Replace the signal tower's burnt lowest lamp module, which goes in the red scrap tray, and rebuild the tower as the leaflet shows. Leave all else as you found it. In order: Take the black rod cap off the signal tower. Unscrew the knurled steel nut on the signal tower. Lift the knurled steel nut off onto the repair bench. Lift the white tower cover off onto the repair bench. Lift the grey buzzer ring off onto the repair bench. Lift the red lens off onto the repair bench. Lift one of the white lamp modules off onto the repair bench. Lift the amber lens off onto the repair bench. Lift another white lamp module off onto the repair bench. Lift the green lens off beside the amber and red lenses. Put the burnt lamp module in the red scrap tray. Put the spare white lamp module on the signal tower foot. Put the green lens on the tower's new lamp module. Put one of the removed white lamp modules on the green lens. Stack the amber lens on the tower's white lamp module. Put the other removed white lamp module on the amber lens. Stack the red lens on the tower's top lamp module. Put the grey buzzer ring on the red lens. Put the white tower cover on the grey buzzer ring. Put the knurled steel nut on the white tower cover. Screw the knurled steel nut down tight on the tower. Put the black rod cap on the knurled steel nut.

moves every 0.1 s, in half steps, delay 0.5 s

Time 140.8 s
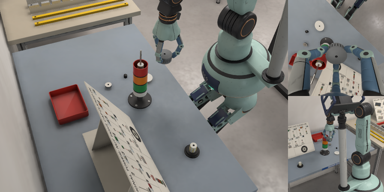C548 R521679464500600500555500416048t500468646i528516646m472517646e585582512

R516598506
R509578502
R504558501
R502538501i488494496m509494497
R499526502
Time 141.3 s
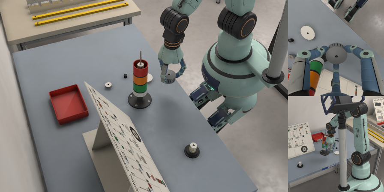C548 R527707466500600500555500416048t500468646i528516647m472517646e577584506

R500516500
R500510500
R500506500
hold
hold
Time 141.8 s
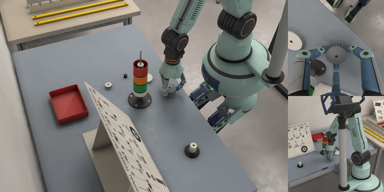C548 R529724466500600500555500416048t500468646i528516647m472517646e566589497

R500498500
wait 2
Rt500504499i494497498m505497499
Rt500501500i499500500m501500500
Rt500498500i502501500m498501500
R500496500t500496500i504502500m497502500
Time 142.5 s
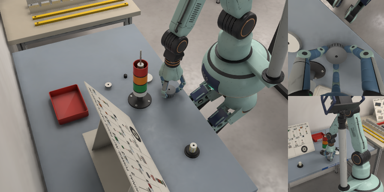C548 R529726466500600500555500416048t500468646i528516646m472516646e564590496

R500480500t500492500i507503500m494503500
R498458499i506503500
R491430495i503502500m497502500
R479406488i501501500
R472400484
R465398479
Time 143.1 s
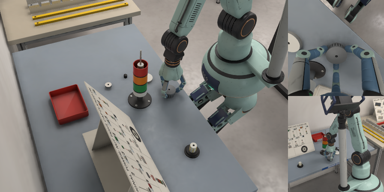C548 R529726466500600500555500416053t500466647i530517647m470518646e564590496

R461400478
R458402478
R450404476
R440414479
R428446484
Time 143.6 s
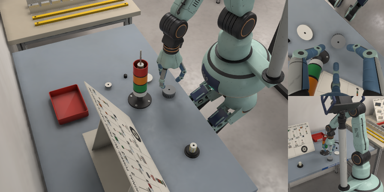C548 R525706464500600500555500416065t500460647i535520647m465520647e575585504

R418478489
R435512493
R461534496
R482536500
R494526501
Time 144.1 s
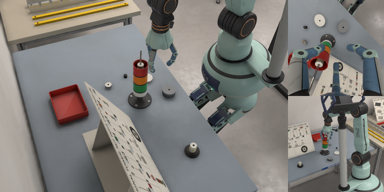C548 R513680459500600500555500416065t500460647i535520647m465520647e577584506

R500512500
R500504500
hold
hold
hold
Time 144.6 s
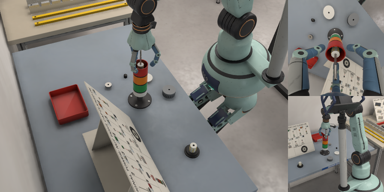C548 R499682457500600500555500416065t500460647i535520647m465520647e567588500

Rt500505500i496497500m504497500
hold
Rt500505500i495497500m504497500
Rt500505500i495498500m504498500
Rt500505500i495498500m504498500
Rt500501500i499500500m501500500
Rt500503499i495497498m505497498
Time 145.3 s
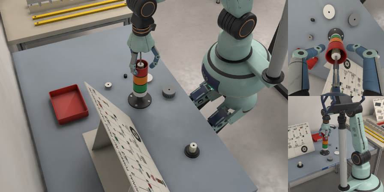C548 R499684457500600500555500416065t500460647i535520647m465520647e566588500

Rt500506498i491494497m509495497
Rt500509497i488493496m512493496
hold
R500490500
R500472500
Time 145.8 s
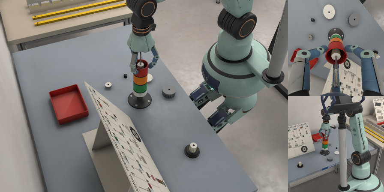C548 R499684457500600500555500416053t500466647i530517647m470518647e566588500

R500444500
R500418500
R500402500
R500398500
R497414513
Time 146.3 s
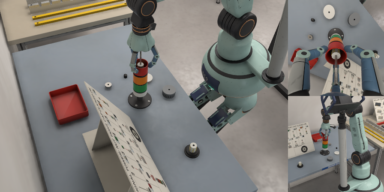C548 R499682457500600500555500416051t500467646i529517646m471517646e566588500

R494438539
R492472563
R491506576
R491538576t500507498i488495496m512496497
R490564572
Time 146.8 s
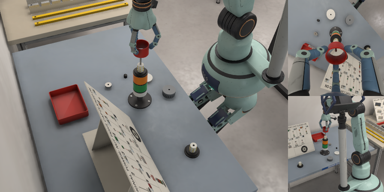C548 R499658457499600500555500416051t500468646i529516646m470516646e571586503

R491580568
R493586562
R494588560
R494588560
R494590560
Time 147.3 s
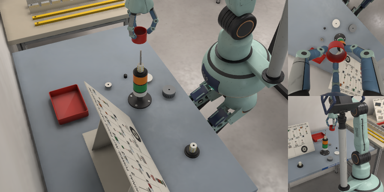C548 R497658475500600499554499416050t500468646i529516646m470516646e576584507

R493588559i487496496
R494590557
R495592556
R495592550
R495592540m513496496
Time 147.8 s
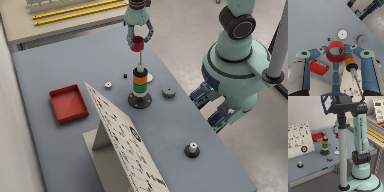C548 R495680490500600500555499416050t500468646i529516646m470517646e573585508

R497586529
R500570516
R501548506
R500532500
R501522498
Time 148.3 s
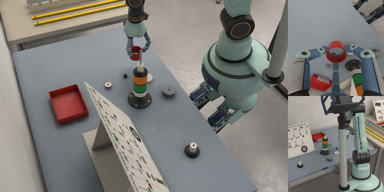C548 R493707506501600500555499416050t500468646i529517646m470517646e561589508

R501516498
R500510500
hold
hold
R500500500
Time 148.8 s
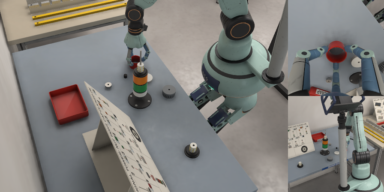C548 R493722509500600500555500416050t500468646i529517646m470517646e550595509

hold
hold
hold
R500500500t500505499i487496497m513496497
hold
hold
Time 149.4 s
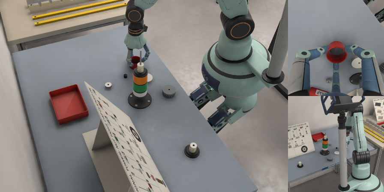C548 R493723509500600500555500416050t500469646i529517646m471517646e549595509

hold
R500500500
hold
Ri486496496m514496496
hold
Rt500504499i489497497m511497497
R500506500t500501500i496499499m504499499
R500510500t500499500i501500500m499500500
Rt500497500i503501500m497501500
R500504500t500495500i504502500m496502500
R500484500t500493500i505503500m495503500
R500462497i503502500m497502500
R503436481
R504418461
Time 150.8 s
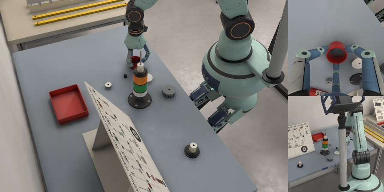C548 R493723509500600500555500416053t500467646i530518646m469518646e549595509

R506414443
R508420431
R509422424
R508424421
R508426421
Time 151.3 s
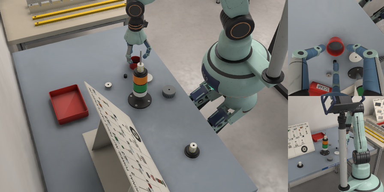C548 R493713507500600500555500416064t500460646i535520646m465520646e554592508

R510426420
R509434417
R509442411
R510462412
R511482418
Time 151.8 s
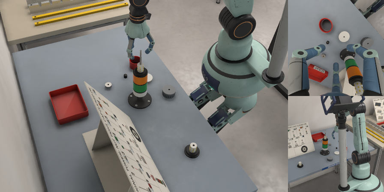C548 R495692487499600501555501416065t500460646i535520646m465520646e567587506

R507494438
R504500461
R501500480
hold
hold
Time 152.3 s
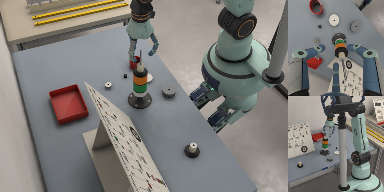C548 R498677467499600501554501416065t500460646i535520646m465520646e570586504

hold
R500518500t500510500i491495500m509495500
R500534500t500511500i490494500
R500534500t500511500i490494500m510494500
R500524500t500501500i497498500m503498500
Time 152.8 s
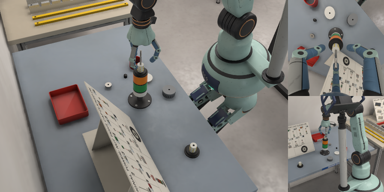C548 R499676457500600500555500416065t500460646i535520646m465520646e568588501

R502512501t500503499i495498499m504497499
Rt500504500i496498500m503498500
Rt500504501
Rt500503501m503499501
Rt500501500i498498500m502499500
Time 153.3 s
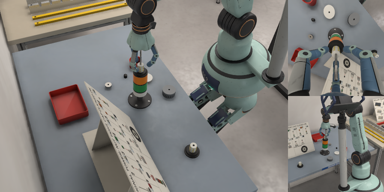C548 R499682457500600500555500416043t500471646i525514646m474515646e567588500

Rt500505498i493496498m507496498
Rt500501500i500500501m501500500
Ri502501501
Rt500503501i498499501m502499501
Ri496498500
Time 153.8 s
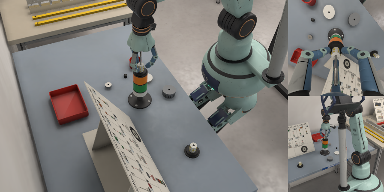C548 R499683457500600500555500416035t500475647i521512646m478513646e566588500

Rt500505500
Rt500505500i495497500m504498500
Rt500505500i496497500m504498500
Rt500500499i498499500m501499500
Rt500503498i496498497m504497498
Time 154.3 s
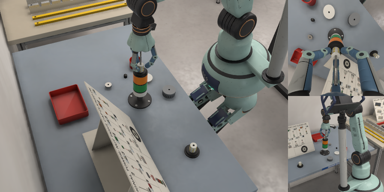C548 R499683457500600500555500416028t500478647i519511647m481511646e566588500

R500502500t500507497i492495495m508495496
R500498500t500510496i489494494m511494494
R500480500
R500458500
R500430500
R498404499
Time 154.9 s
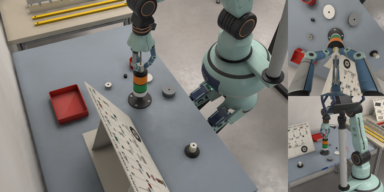C548 R499683457500600500555500416021t500482647i515509647m483510647e566588500

R500392500
R500392500
R498392499
R502400494501498498500
R515422476
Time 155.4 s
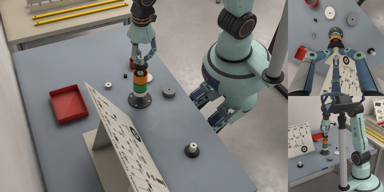C548 R499674457500600500555500416018t500483646i514509646m485509646e569587501

R529454456
R536492447500500500500
R536528447
R530566455
R524590465
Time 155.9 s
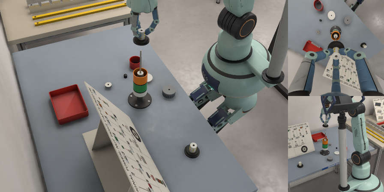C548 R499643456500600500555500416018t500483646i514509646m485509646e572586503

R519602474
R517604480i490493494m510496495
R515606482
R514604480
R514604480
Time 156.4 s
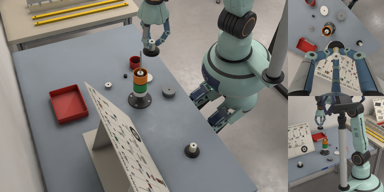C548 R508650443499600501555501416018t500483646i514509646m485509646e572586501

R514604480
R514606483
R513604485
R512604486
R509600489
